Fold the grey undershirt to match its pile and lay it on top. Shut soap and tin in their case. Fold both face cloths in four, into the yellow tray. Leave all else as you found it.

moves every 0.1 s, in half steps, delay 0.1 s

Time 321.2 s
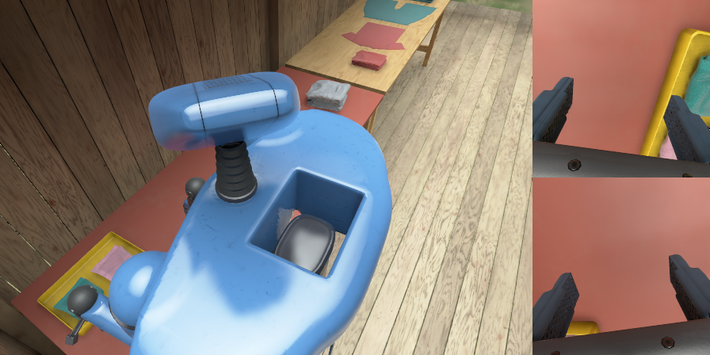C547 R421779461486599510583517448092e492752417 L355779361486599509416483552092e432751325

hold
hold
hold
hold
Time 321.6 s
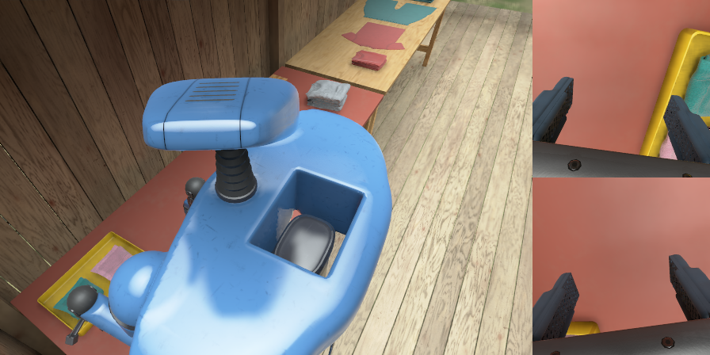C547 R420779461486599510583517448092e492752417 L355779361486599509416483552092e432751325

hold
hold
hold
hold
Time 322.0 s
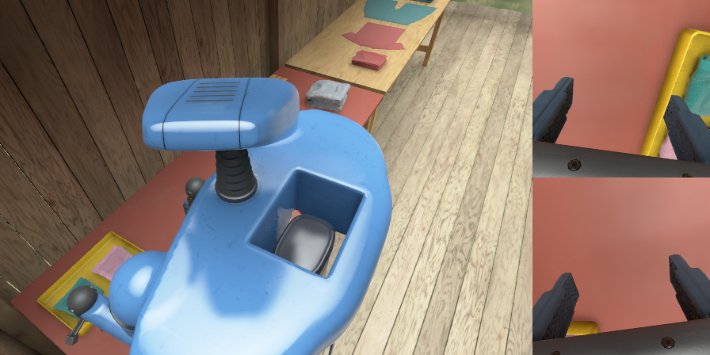C547 R421779461486599510583517448092e492752417 L355779361486599509416483552092e432751325

hold
hold
hold
hold
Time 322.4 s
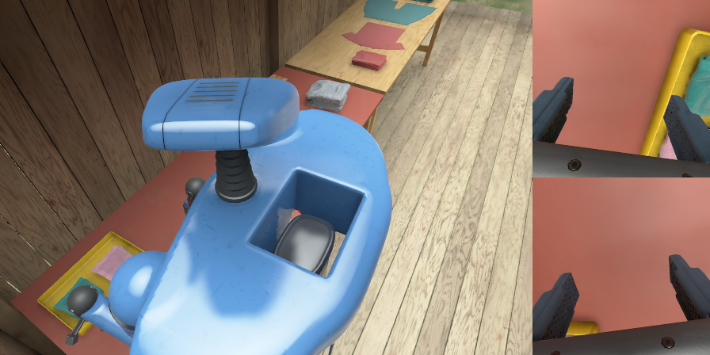C547 R421779461486599510583517448092e492752417 L355779361486599509416483552092e432751325

done
